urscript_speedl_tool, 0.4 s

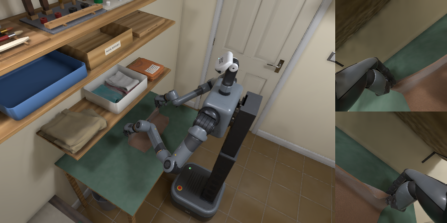R -4 1238 1293, -10 99 7, -83 -12 55, 0, tips 16 33 123, 24 50 125, 6 49 126, -13 48 121. L -195 1234 984, -10 99 7, 86 12 -49, 0, tips 13 -48 120, 24 -48 123, 6 -60 125, -13 -50 121. Base. Camera 1365, 5 71 70, 100 -7 0

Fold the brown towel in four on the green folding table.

speedl(in_tool([-0.002, -0.027, 0.007, 0.15, 0.00, 0.00]), a=5) # right
rq_move(255) # right
set_thumb([0.000, 0.000, 0.000]) # right
set_index([0.000, 0.000, 0.000]) # right
set_middle([0.000, 0.000, 0.000]) # right
set_ring([0.000, 0.000, 0.000]) # right
speedl(in_tool([-0.001, 0.032, 0.010, -0.15, -0.01, 0.00]), a=5) # left
rq_move(255) # left
set_thumb([0.000, 0.000, 0.000]) # left
set_index([0.000, 0.000, 0.000]) # left
set_middle([0.000, 0.000, 0.000]) # left
set_ring([0.000, 0.000, 0.000]) # left
set_base([0.000, 0.000, 0.000])
